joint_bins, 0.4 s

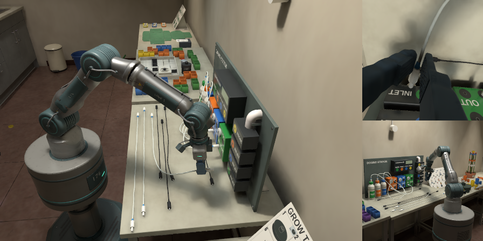R joints 4 37 80 5 58 -21, 682 -32 129, 9 7 -99, -25 97 4, 11. Torso joints 85. Base. Camera 821 -759 849, -24 79 -56, 96 30 1

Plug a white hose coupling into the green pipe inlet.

115 147 107 119 132 115 1 128 128 128 128
